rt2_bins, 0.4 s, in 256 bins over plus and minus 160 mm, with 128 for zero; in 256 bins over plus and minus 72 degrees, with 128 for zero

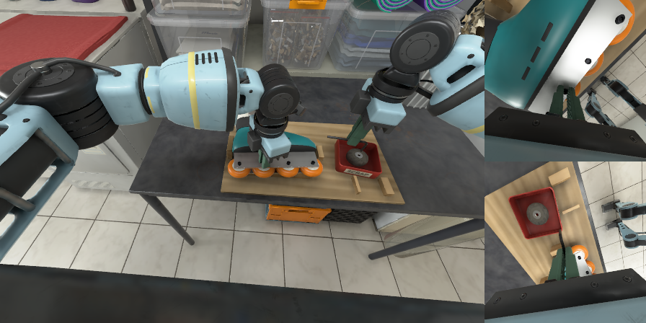R 539 -237 874, -2 3 -100, -99 16 3, 4. L 509 -32 802, 0 0 -100, -90 -43 1, 9. Base. Camera 214 5 1209, 58 4 -81, 7 -100 0

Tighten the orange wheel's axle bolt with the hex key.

0 128 128 128 128 128 128 255 128 128 128 128 128 127 209 128 128 128
